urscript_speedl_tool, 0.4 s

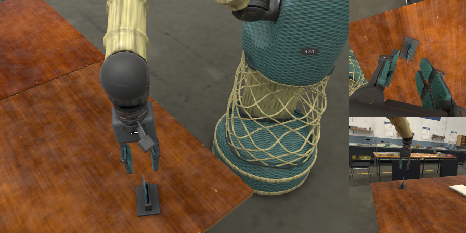R -70 569 443, 6 100 0, -99 6 -14, 45. Camera 1486, 1 70 71, 100 -1 0

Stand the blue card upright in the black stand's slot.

speedl(in_tool([0.000, -0.001, -0.030, 0.00, 0.00, 0.00]), a=5)
rq_move(153)
